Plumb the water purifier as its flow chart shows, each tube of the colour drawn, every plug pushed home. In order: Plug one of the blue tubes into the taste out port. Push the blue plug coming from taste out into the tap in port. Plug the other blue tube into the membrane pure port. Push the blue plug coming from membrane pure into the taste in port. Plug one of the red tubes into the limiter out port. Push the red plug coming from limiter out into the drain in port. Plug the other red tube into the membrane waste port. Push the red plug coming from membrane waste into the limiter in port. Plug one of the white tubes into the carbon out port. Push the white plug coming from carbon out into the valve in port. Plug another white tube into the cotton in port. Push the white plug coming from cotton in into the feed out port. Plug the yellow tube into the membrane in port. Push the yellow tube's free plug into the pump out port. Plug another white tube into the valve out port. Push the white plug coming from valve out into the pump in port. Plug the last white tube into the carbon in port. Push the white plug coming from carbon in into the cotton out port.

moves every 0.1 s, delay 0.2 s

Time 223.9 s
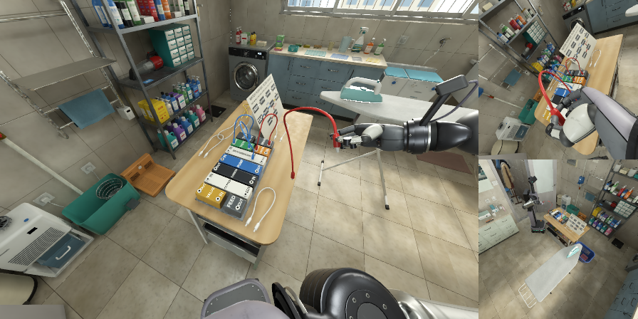C548 R552556317404525491505549587002t515529590i515549592m505538552r491536547e605574236 E482548

hold
hold
hold
hold
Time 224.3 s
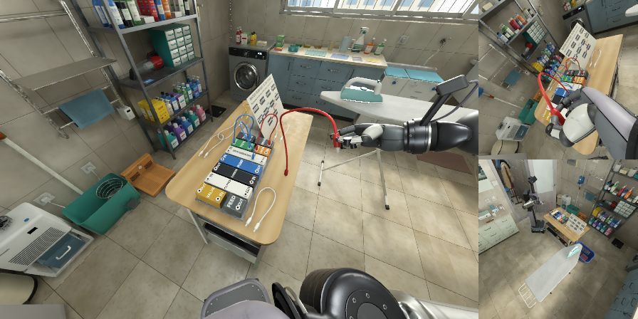C548 R552556317404525491505549587002t515529590i515549592m505538552r491536547e605574236 E482548

hold
hold
hold
hold
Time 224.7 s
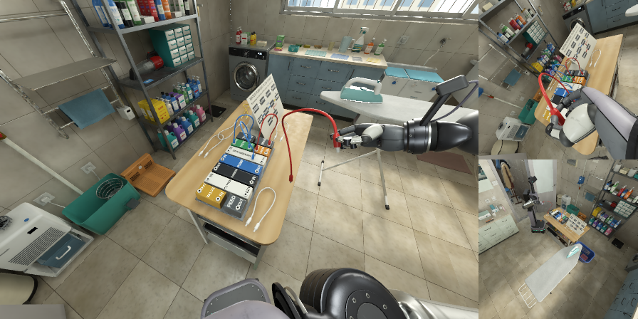C548 R552556317404525491505549587002t515529590i515549592m505538552r491536547e605574236 E482548

hold
hold
hold
hold
